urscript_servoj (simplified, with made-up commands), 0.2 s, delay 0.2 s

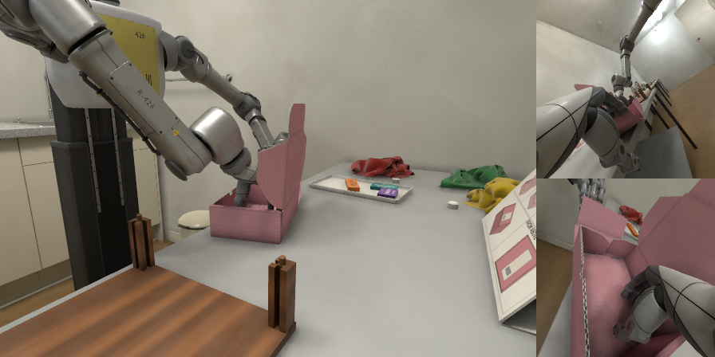R joints 82 41 -124 86 -7 5 96, 626 -65 778, 0 0 -100, 39 92 0, 51, tips 13 18 134, 25 84 135, 6 85 135, -11 85 131. L joints 11 63 -53 98 -14 38 53, 472 211 805, 20 -64 -74, -22 71 -67, 85, tips 11 -1 134, 25 -103 136, 7 -103 135, -12 -104 131. Torso joints 721. Base. Camera 980 -608 1037, -50 83 -24, 85 52 1
right: servoj([1.4360, 0.7206, -2.1555, 1.5008, -0.1303, 0.0914, 1.6705])
right: rq_move(130)
right: set_thumb([0.013, 0.018, 0.134])
right: set_index([0.025, 0.084, 0.135])
right: set_middle([0.006, 0.085, 0.135])
right: set_ring([-0.011, 0.085, 0.131])
left: servoj([0.2006, 1.0966, -0.9223, 1.7094, -0.2361, 0.6683, 0.9234])
left: rq_move(45)
left: set_thumb([0.011, -0.001, 0.134])
left: set_index([0.025, -0.103, 0.136])
left: set_middle([0.007, -0.103, 0.135])
left: set_ring([-0.012, -0.104, 0.131])
set_torso([0.721])
set_base([0.000, 0.000, 0.0000])

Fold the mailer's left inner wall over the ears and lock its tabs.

right: servoj([1.4323, 0.7088, -2.1686, 1.4881, -0.1302, 0.1012, 1.6672])
right: rq_move(132)
right: set_thumb([0.013, 0.017, 0.134])
right: set_index([0.026, 0.082, 0.135])
left: servoj([0.4781, 1.1346, -1.1088, 1.7487, -0.3579, 0.6161, 1.1432])
left: rq_move(99)
left: set_thumb([0.013, -0.011, 0.134])
left: set_index([0.025, -0.091, 0.136])
left: set_middle([0.007, -0.091, 0.135])
left: set_ring([-0.012, -0.093, 0.131])
set_base([0.000, 0.000, 0.0004])
